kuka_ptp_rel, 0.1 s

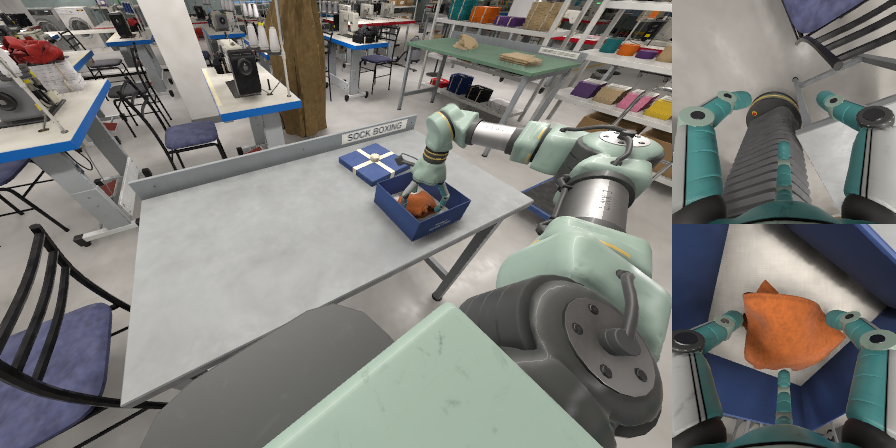R joints 105 82 -112 93 -119 100 -105, 397 -553 39, 0 0 -100, -10 -99 0, 102, tips 0 -59 146, 51 29 146, -51 29 146. L joints 120 75 -99 99 -132 138 -28, 402 475 209, 0 0 -100, 100 -2 0, 82, tips 0 49 146, 42 -25 146, -43 -25 146. Torso joints 273. Base. Head -33 47. Camera 91 -44 508, 57 -37 -73, -54 -84 0

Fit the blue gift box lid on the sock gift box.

R: PTP_REL {A1 2.12, A2 0.03, A3 0.79, A4 0.00, A5 -1.48, A6 3.98, A7 -1.90}
R: GRIP(100.5)
L: GRIP(83.0)
